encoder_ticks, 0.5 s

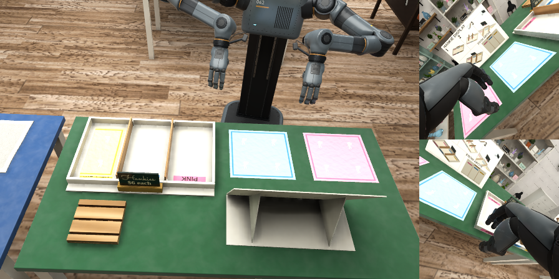R joints 72 84 -71 135 56 -69 77, 537 -169 980, 1 0 -100, 100 0 1, 44, tips 17 16 124, 26 77 125, 6 77 124, -15 77 121. L joints 43 68 -39 133 49 -86 66, 538 171 976, 0 1 -100, -100 -1 0, 45, tips 17 -16 124, 26 -77 124, 6 -77 125, -15 -77 121. Torso joints 591. Base. Camera 1618 -32 1825, -66 -10 -74, -20 98 4
2866,2999,1241,3589,2688,1260,2928,44,17,16,124,26,77,125,6,77,124,-15,77,121,2538,2821,1603,3560,2601,1068,2803,45,17,-16,124,26,-77,124,6,-77,125,-15,-77,121,591,0,0,2048

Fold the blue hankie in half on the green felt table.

2846,2829,1193,3424,2644,1316,2839,44,17,16,124,27,77,125,6,77,124,-15,77,121,2556,2715,1501,3448,2510,1083,2827,44,17,-16,124,26,-76,124,6,-77,125,-16,-77,121,591,0,0,2048
